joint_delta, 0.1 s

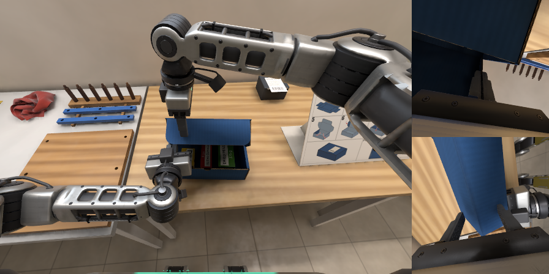R joints 85 3 -85 81 84 -94 -12, 428 56 212, 0 0 -100, -100 2 0, 70. L joints 36 34 -92 119 -37 -91 99, 420 103 120, 95 7 -29, -9 99 -6, 2. Torso joints 475. Base. Head 0 52. Camera 115 0 542, 62 0 -79, 0 -100 0

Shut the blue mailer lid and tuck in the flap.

R505505506516503494514500 L500499500501501498498524 B500500500
